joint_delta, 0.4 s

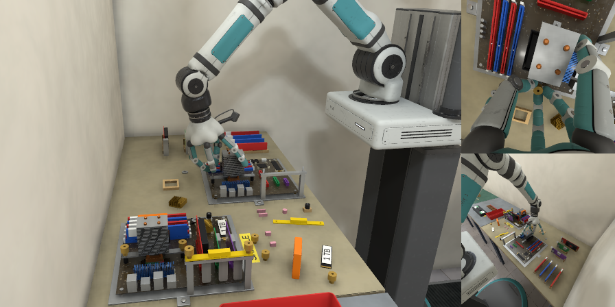R joints -7 40 98 -5 56 -41, 557 45 868, -22 -9 -97, 61 76 -21, 12, tips 0 -14 147, 89 -29 145, 8 12 147, -8 11 147, -89 -29 145. Torso joints 673. Base. Camera 706 1086 1332, -18 -91 -38, -98 18 1

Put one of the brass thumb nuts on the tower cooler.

R501501498500500499488t500507496i500500500m497495497r503494497l500500500
